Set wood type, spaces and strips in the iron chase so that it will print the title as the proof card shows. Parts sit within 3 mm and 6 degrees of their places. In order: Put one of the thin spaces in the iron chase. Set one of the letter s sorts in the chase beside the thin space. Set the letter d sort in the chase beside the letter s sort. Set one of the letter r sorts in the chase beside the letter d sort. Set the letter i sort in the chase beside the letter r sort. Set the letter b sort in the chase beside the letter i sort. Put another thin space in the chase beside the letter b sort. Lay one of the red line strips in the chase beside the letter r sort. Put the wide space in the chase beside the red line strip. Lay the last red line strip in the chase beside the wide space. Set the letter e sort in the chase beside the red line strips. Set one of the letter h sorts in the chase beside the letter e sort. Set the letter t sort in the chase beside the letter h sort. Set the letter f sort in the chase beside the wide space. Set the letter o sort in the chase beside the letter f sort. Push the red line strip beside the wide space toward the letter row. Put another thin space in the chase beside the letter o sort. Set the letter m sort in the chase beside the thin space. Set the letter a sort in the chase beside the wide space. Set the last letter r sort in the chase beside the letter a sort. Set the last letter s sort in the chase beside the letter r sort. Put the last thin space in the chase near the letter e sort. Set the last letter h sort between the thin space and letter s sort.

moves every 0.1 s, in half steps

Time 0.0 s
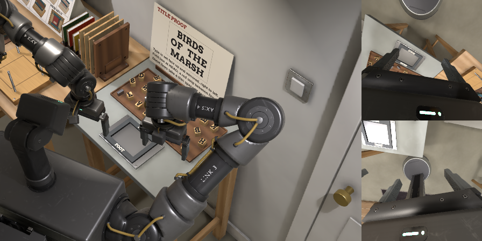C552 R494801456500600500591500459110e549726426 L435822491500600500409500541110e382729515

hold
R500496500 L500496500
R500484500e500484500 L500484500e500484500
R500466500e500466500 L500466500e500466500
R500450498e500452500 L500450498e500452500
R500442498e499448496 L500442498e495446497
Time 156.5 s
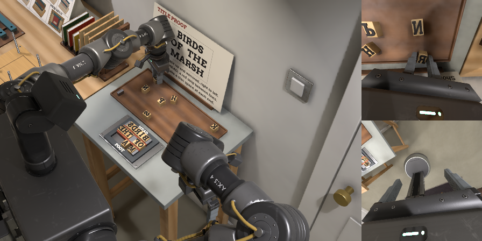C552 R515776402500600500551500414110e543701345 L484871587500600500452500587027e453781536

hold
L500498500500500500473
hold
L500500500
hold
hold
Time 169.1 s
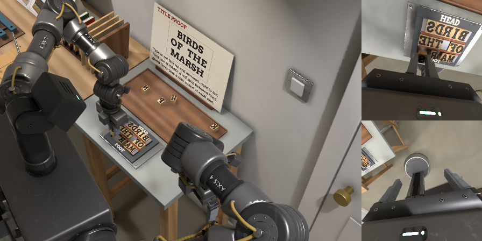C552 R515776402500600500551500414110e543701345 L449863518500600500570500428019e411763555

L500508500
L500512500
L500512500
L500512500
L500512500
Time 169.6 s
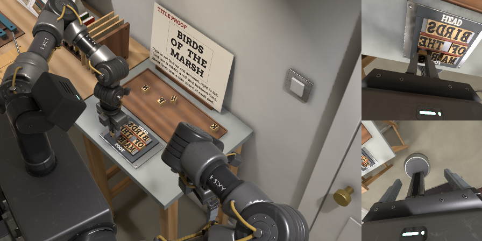C552 R515776402500600500551500414110e543701345 L449865518500600500570500428019e411765555

L502510502
L507506505
L507504505
L502506502
L500508500
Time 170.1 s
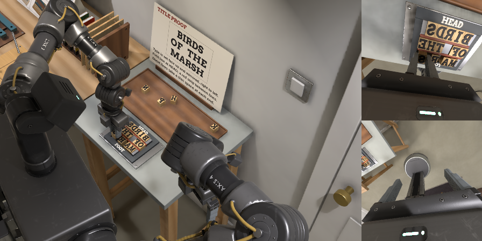C552 R515776402500600500551500414110e543701345 L450867519500600500570500428019e412766554

L500512500
L500512500
L500510500
L500508498
L503504495
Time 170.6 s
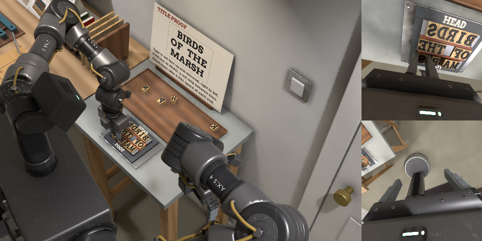C552 R515776402500600500551500414110e543701345 L450870519500600500570500428019e412768554

L505502493
L509500492
L508500490
L508498490
L505500493
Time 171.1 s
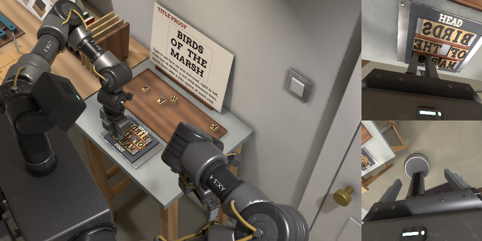C552 R515776402500600500551500414110e543701345 L451870517500600500570500428019e415768554

L503500495
hold
L500500500
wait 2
L500500500500502500510
L500500500500502500504
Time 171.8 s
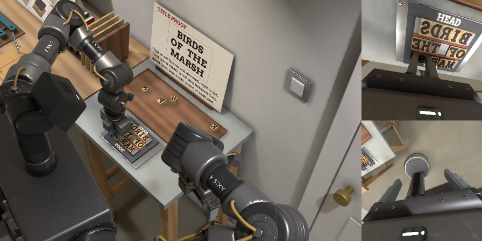C552 R515776402500600500551500414110e543701345 L452870516500600500570500428019e416768554

hold
L500498500
L502494500
L502484500
L500476500
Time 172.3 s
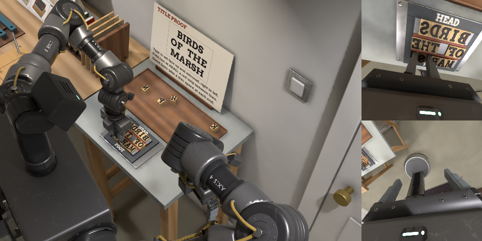C552 R515776402500600500551500414110e543701345 L452869516500600500569500428023e416768554

L496474503
L493478505
L483486517
L468496528
L469504530e452492507
